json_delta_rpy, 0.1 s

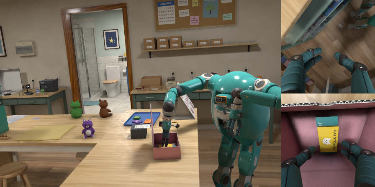R 622 -86 63, 14 -11 -98, 61 80 0, 67, tips 0 -43 145, 12 42 146, -12 41 146. L 369 256 137, 13 1 -99, -99 0 -13, 32, tips 0 25 146, 12 -24 147, -12 -25 147. Base. Camera 1637 1180 732, -55 -81 -21, -81 58 -8

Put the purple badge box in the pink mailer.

{"right": {"position": {"x": -8.5, "y": -6.1, "z": 15.6}, "grip": 0.54}}
